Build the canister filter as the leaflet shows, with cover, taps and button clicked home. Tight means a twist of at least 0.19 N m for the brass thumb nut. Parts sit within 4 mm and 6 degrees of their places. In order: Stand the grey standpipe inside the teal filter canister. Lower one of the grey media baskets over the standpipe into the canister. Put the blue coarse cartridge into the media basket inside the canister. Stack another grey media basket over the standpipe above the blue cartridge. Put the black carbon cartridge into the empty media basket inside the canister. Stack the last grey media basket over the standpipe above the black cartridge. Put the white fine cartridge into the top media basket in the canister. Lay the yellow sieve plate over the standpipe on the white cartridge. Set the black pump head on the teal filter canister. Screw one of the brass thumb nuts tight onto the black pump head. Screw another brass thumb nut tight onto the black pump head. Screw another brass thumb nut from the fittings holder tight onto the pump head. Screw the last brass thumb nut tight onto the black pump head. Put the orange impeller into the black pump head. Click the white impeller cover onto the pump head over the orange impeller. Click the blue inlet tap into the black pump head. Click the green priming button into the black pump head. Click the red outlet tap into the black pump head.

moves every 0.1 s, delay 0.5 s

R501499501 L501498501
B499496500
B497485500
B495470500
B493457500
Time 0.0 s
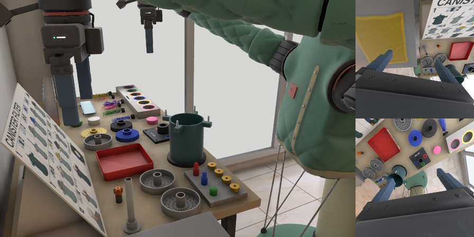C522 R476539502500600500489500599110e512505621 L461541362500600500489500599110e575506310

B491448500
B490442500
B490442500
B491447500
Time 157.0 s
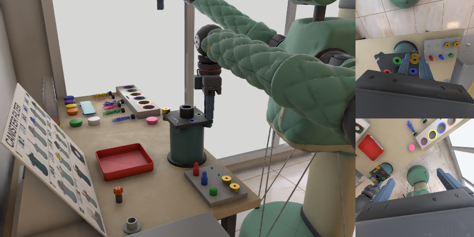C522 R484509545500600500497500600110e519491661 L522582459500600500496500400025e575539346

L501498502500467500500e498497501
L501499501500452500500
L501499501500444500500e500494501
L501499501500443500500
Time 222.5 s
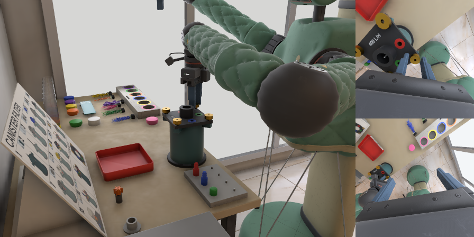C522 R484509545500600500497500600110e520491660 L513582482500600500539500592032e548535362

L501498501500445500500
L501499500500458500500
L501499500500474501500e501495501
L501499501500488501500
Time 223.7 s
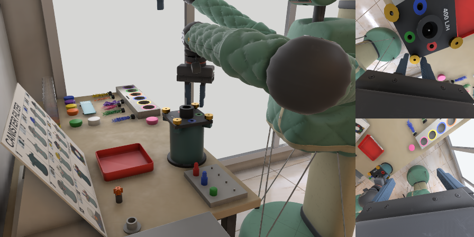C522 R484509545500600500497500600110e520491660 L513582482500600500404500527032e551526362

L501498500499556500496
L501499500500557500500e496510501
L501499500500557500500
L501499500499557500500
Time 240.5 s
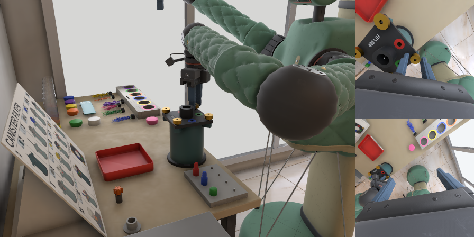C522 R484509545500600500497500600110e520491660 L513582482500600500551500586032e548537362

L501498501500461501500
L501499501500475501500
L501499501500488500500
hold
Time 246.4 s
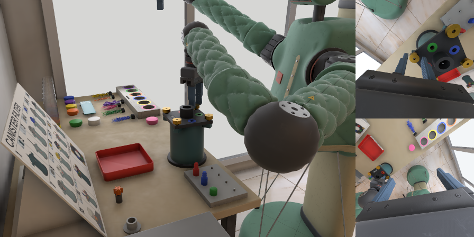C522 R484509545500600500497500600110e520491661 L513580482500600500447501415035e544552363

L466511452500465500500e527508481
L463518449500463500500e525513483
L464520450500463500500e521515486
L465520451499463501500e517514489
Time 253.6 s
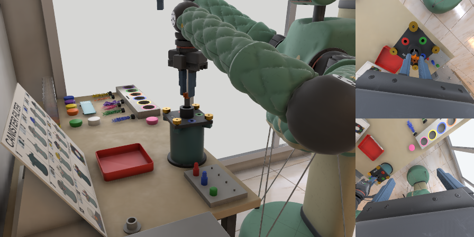C522 R484509545500600500497500600110e520491660 L506568466500600500576500435020e558539355

L501503501
L501504501
L501505501
L501505501
L501504501
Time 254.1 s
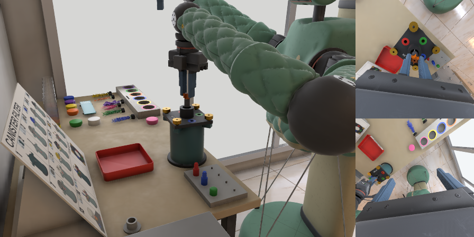C522 R484509545500600500497500600110e520491661 L506568466499600501576501435020e558540354

L501504501
L501504501
L501504501e499502500
L501504501e499502500
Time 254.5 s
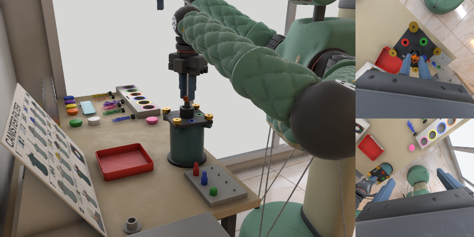C522 R484509545500600500497500600110e520491661 L506571466499600502576502435020e559541354

L501504501e498503501
L501505501
L501504501
L501502501
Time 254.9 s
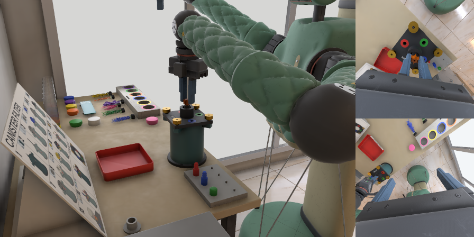C522 R484509545500600500497500600110e520491660 L506573466499600502576502435020e559542353

L501501501500500500512
hold
hold
hold
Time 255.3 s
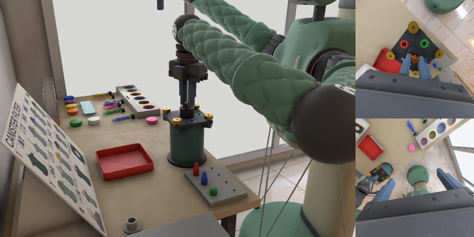C522 R484509545500600500497500600110e520491660 L506576466499600502576502435020e559543353

hold
hold
L500487501
L498477503500500500535
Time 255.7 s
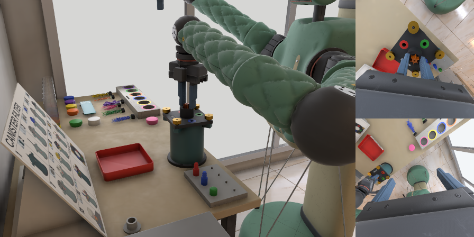C522 R484509545500600500497500600110e519491661 L506576466499600502576502435032e559543353

L490476510
L479482518
L466494529e461494528
L455503537e453496536
L450509541
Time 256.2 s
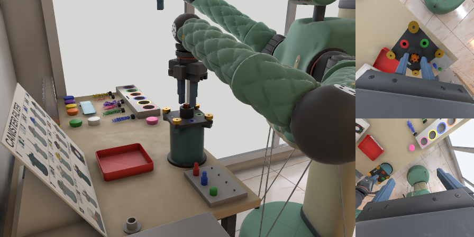C522 R484509545500600500497500600110e520491661 L506573466499600502576502435032e559543353

L450511540
L451512541
L450512541499500501500e457504546
L450512540e461503546
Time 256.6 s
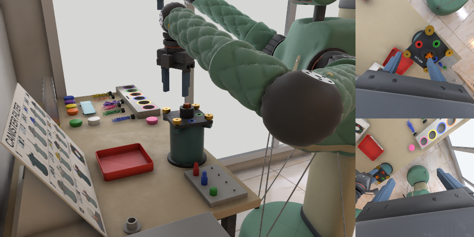C522 R484509545500600500497500600110e520491661 L498568473499600502576502435067e549539360

L449511541e462506549
L451512539e466508548
L451512539e468508550
L450512539e469507554
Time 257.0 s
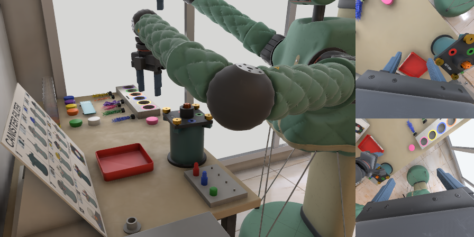C522 R484509545500600500497500600110e520490661 L476573490500600502576501435067e530539377

L450512540
L449513540500500501500
L451515538
L453523537e479512560
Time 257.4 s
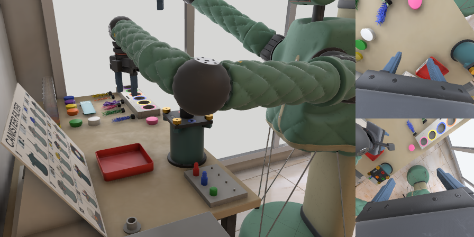C522 R484509546500600500497500600110e520490661 L451579509500600500576500435067e514540397

L457531533
L468540524500500501500
L480546514
L490541505
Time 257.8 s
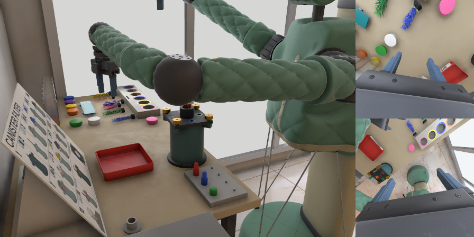C522 R484509546500600500497500600110e520490661 L430585526501600500576500434067e503542420

L497530501e497520511
L500514499e499509507
Le498505508
hold
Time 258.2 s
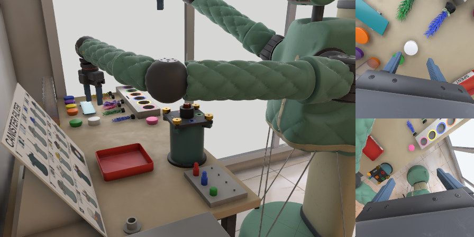C522 R484509546500600500497500600110e520490660 L415597539501600500575499434067e496548441

hold
hold
hold
L502499498
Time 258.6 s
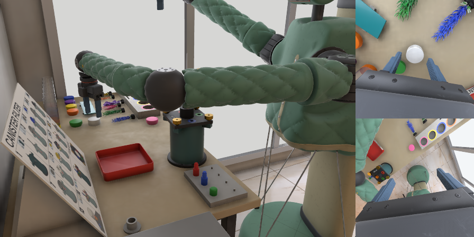C522 R484509546500600500497500600110e520490660 L412611540500600500575500434067e495555444

L502499497
hold
L501498499
hold
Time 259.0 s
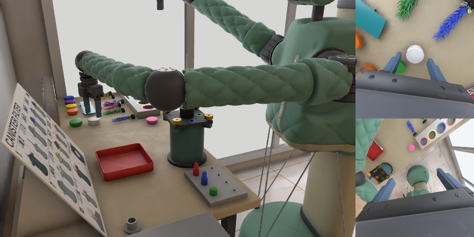C522 R484509546500600500497500600110e520490660 L412611540500600500575500434067e495555444

hold
L501506499
L501514499
L501517499
L500514499
L501508499
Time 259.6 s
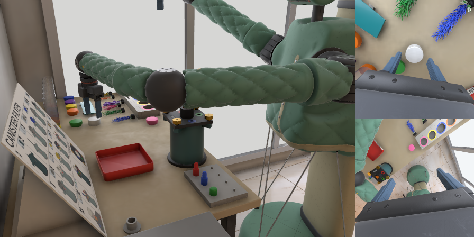C522 R484509546500600500497500600110e520490660 L412611540500600500575500434067e495555443

hold
hold
L501498500500500500473
hold
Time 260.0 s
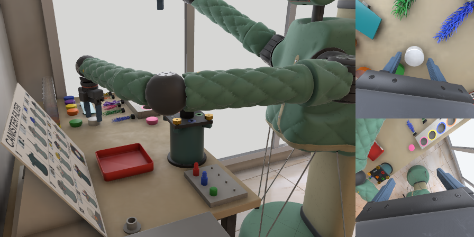C522 R484509546500600500497500600110e520490660 L412615540500600500575500434067e495558443

hold
L501499499
hold
hold
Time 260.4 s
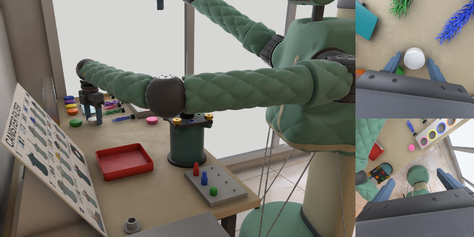C522 R484509546500600500497500600110e520490660 L412619540500600500575500434067e495559443

L504490496
L509481492
L521473484e504490480
L533470476e508488467
L540469468e512487458
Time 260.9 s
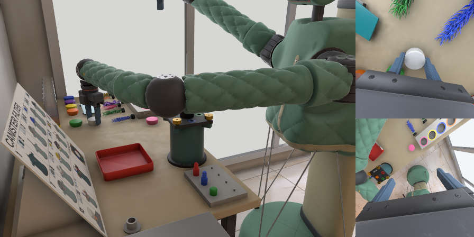C522 R484509546500600500497500600110e520490660 L412619540500600500575500434050e495559444

L544471465
L545471464
L545471465
L545471465
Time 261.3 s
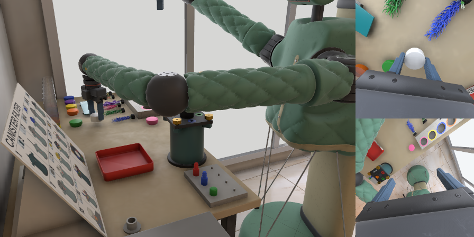C522 R484509546500600500497500600110e520490660 L416613537500600500575500434050e496556438

L545472465e522490459
L547471464
L547471464
L547472463
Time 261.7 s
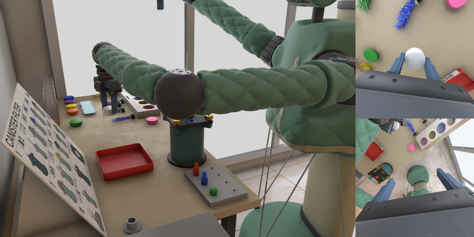C522 R484509546500600500497500600110e520491660 L436599521499600500575501434050e503550417

L546471464
L545472465499500499500e529488466
L546471464
L546471464
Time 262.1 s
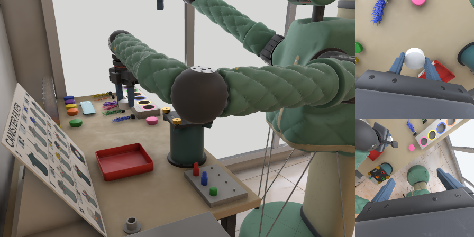C522 R484509546500600500497500600110e520490661 L455588506499600500576501434050e513545398

L547471464
L546471465
L545474465e538493470
L541482468
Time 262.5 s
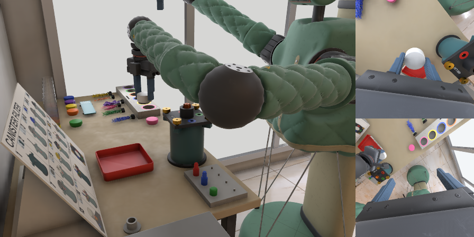C522 R484509545500600500497500600110e520491661 L473577491499600500575500434050e526540381

L535494474
L526509481
L515521489
L507526495
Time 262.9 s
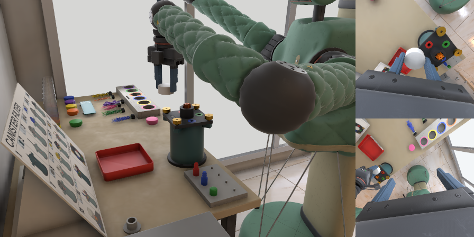C522 R484509545500600500497500600110e520491661 L490567478499600499576500434050e542536366

L503523499
L502513501
hold
hold
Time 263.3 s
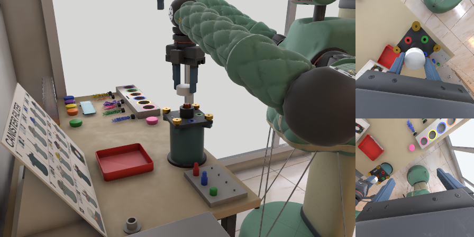C522 R484509545500600500497500600110e520491661 L505566466500600499575500434050e556537356

hold
hold
hold
L500498502
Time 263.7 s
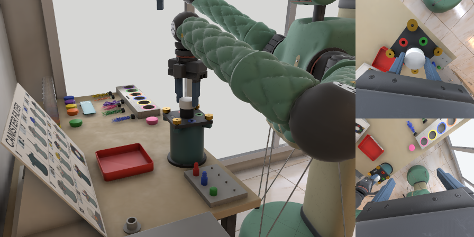C522 R484509545500600500497500600110e519491661 L506574465500600499575499434050e559542354

L500498504
hold
hold
hold
hold
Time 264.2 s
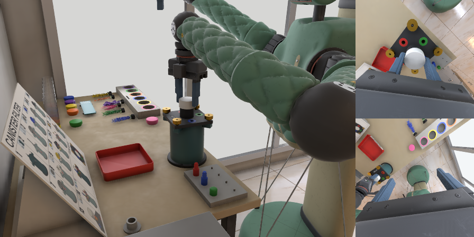C522 R484509545500600500497500600110e519491661 L506574465500600499575499434050e559542354

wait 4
L501499501
L501500501
L501502501
L501503501
L501504500
L501504500e500500500
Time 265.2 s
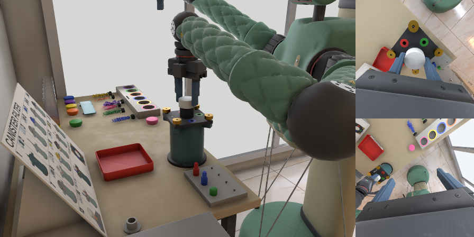C522 R484509545500600500497500600110e520491661 L506574466500600499575499434050e558542354

L501504501e499502500
L501506501e498503501
L501508501e498506500
L501510501
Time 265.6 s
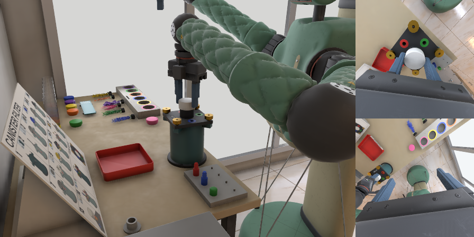C522 R484509545500600500497500600110e520491661 L506575466500600499575499434050e558542354

L501511501500500500500
hold
hold
hold
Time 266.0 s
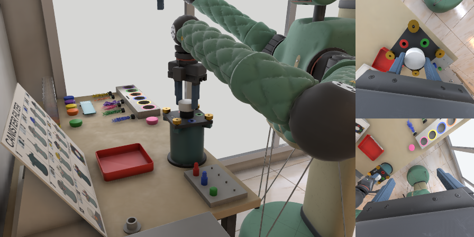C522 R484509545500600500497500600110e519491661 L506576466500600500576500434050e558542354

L501503501
L501498501
L501497501
hold
hold
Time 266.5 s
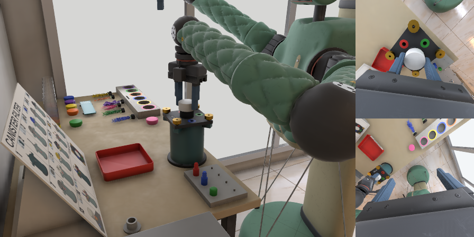C522 R484509545500600500497500600110e519491660 L506577466499600500576500435050e558542354

hold
L501498501
hold
hold
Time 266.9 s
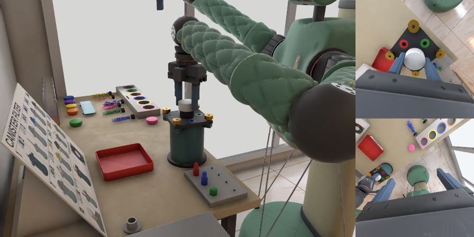C522 R484509545500600500497500600110e519491660 L506577466500600500576500435050e558542354

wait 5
L501499501500500500513
hold
hold
hold
hold
L501491501
L501479501
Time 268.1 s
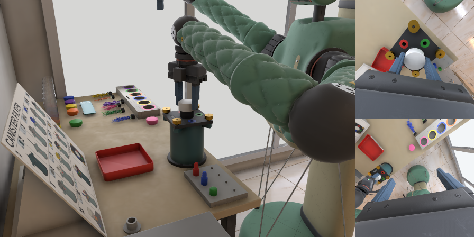C522 R484509545500600500497500600110e520491661 L506577466500600500576500435050e559542354

L502471497500498500500
L504469492500496500471
L507477483500493500500
L509490472499488500500e525500486
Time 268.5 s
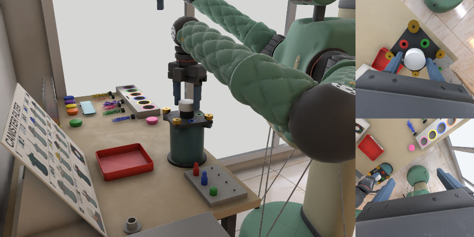C522 R484509545500600500497500600110e520491660 L506577466500600500576500435063e558542354

L511506460500483500500e539509479
L513518453500480500500e548515476
L514526451500478500500
L513530452500477500500
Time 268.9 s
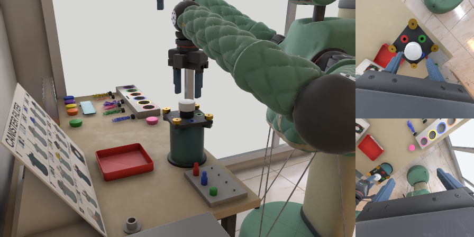C522 R484509545500600500497500600110e520491660 L507565463499600500578500438063e560539353

L512536457500476500500
L510541463499476500500
L508547470499479500500
L506548481500483500500
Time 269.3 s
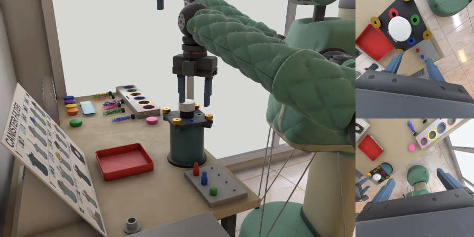C522 R484509545500600500497500600110e519491661 L511570446500600500592500460053e577541345

L504542490500489500500
L502530497500495500500e504505500
L501516500
hold
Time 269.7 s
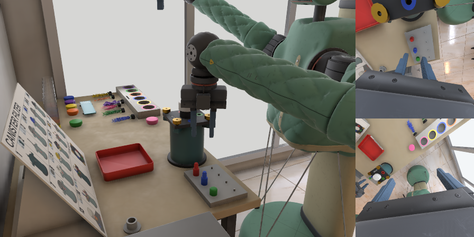C522 R484509545500600500497500600110e520491661 L516587428500600500600500494034e598550337

L501499501
hold
hold
L500504501
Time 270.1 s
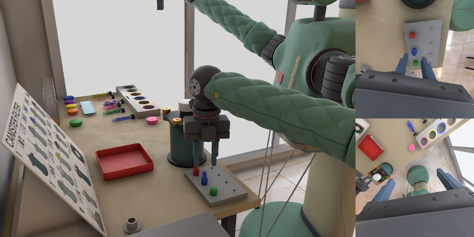C522 R484509545500600500497500600110e519491661 L517603423500600500600500507034e607555335

L500512501
L500516501
L500517501
L501512501
hold
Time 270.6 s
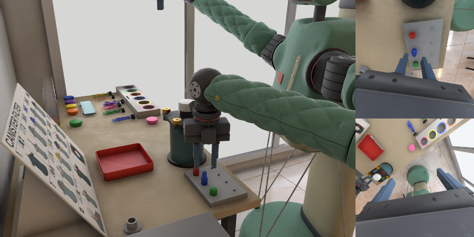C522 R484509545500600500497500600110e519491661 L517604423500600500600500507034e607555335

hold
L500498501499500500466
hold
hold
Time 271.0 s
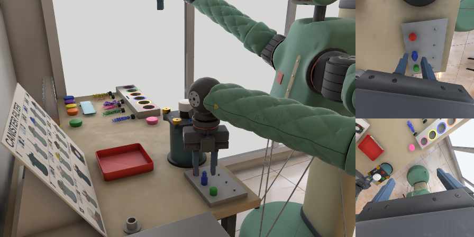C522 R484509545500600500497500600110e519491661 L517610423500600500600500507034e607556335

L501498500
hold
hold
hold
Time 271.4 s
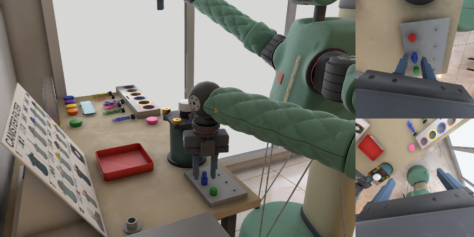C522 R484509545500600500497500600110e520491661 L517612423500600500600500507034e607557335

hold
L501492501
L501483503
L499474510500499500500
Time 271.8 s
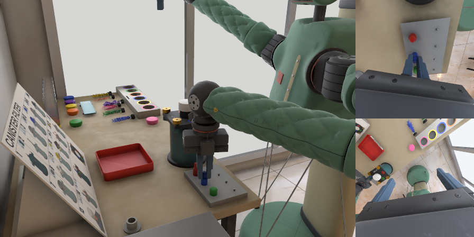C522 R484509545500600500497500600110e519491661 L517612423500600500600500507012e607557335

L497466518500497500500
L495458525500494500500e468488507
L494451531500492500500e462482509
L494448534500492500500
L494447535500491500500
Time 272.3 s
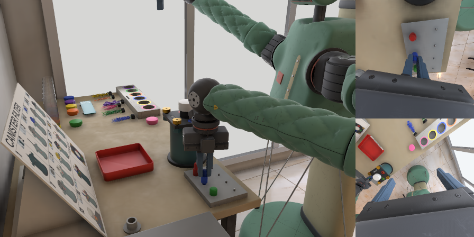C522 R484509545500600500497500600110e519491661 L517610423500600500600500507012e606556335

L494447534500491500500
L494449534500492500500
L495456531500493500500e462478518
L496467527500494500500e470479516
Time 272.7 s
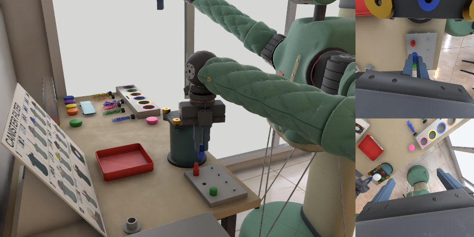C522 R484509545500600500497500600110e519491661 L514592433500600500599500515012e595551338

L497483520
L498500513500499500500
L499517507
L500527503
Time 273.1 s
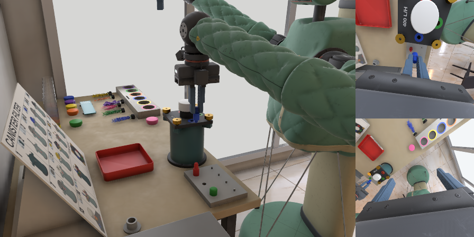C522 R484509545500600500497500600110e519491661 L512571447500600499596500527012e578542344

L501528501
L501523500
L501512501
L501503501
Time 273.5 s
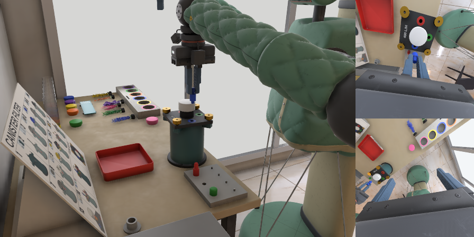C522 R484509545500600500497500600110e519491660 L510563456500600499594500533012e569536349

hold
hold
hold
L501499501
